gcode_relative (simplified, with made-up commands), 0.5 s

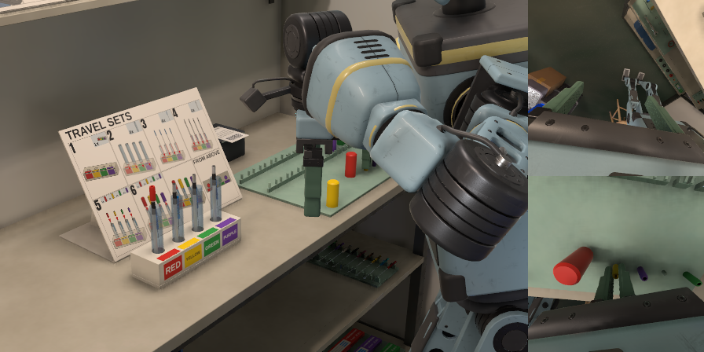R 116 -630 31, -1 0 -100, -24 -97 0, 11. L 280 324 381, 0 0 -100, 0 -100 0, 110. Base. Camera 298 1267 807, 5 -92 -40, -100 -5 1

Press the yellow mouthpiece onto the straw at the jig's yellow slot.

T1 G91 G1 X22.1 Y30.5 Z74.0 A0.0 B0.0 C0.0 S0.0
